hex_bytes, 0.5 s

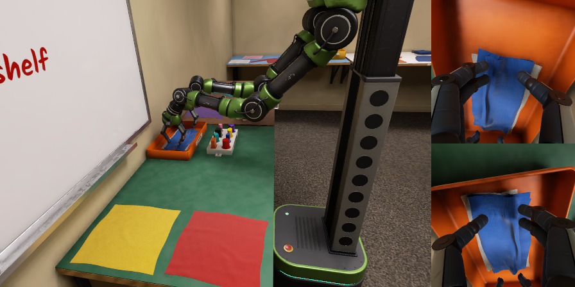R -185 560 1345, 0 100 0, 97 0 -25, 46, tips 0 -32 145, 12 30 146, -12 31 147. L -233 562 1151, 1 100 -1, -99 1 14, 41, tips 0 29 145, 12 -29 146, -12 -28 146. Base. Camera 614, -3 46 89, 100 6 0

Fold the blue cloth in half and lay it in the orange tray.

8027FF793800800800B178007DF80A80082980D8008128077FF801793800800800ADC8007FC7F98008008008007F77FA800800800
